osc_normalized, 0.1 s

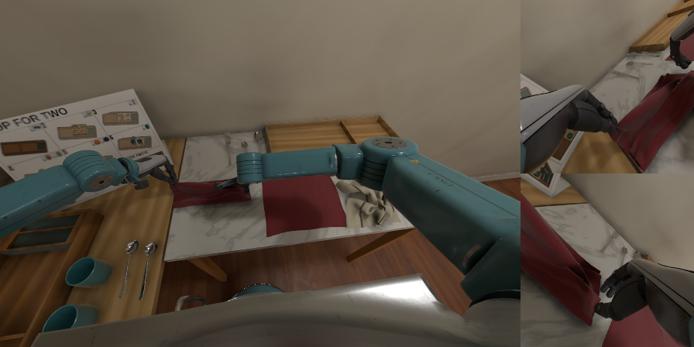R 473 -4 882, -8 0 -100, 100 0 -8, 22, tips 15 28 125, 21 65 125, 4 65 125. L 496 240 929, 1 -18 -98, -97 25 -5, 0, tips 12 -42 125, 21 -50 125, 9 -54 127. Base. Camera 127 -10 1401, 60 -8 -79, -13 -99 0

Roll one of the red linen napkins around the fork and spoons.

[0.000, -0.001, -0.011, 0.000, 0.000, 0.000, 0.55, 0.000, 0.000, 0.000, 0.000, 0.000, 0.000, 0.000, 0.000, 0.000, 0.000, 0.000, 0.000, 0.000, 0.000, 0.000, 1.00, 0.000, 0.000, 0.000, 0.000, 0.000, 0.000, 0.000, 0.000, 0.000, 0.000, 0.000, 0.000]
